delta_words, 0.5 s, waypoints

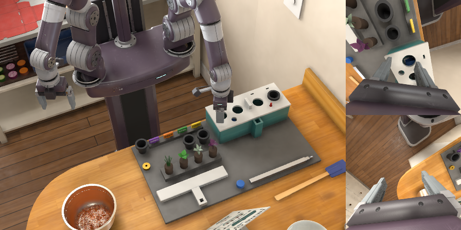R -470 1257 1099, 0 100 0, 100 0 -4, 94. L 116 1377 1137, 3 100 1, 12 -1 99, 62. Base. Camera 1519, -4 77 64, 100 5 0

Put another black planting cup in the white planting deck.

R down 1 tipaway 0 L left 123 down 36 near 61 tipleft 1 B500500500
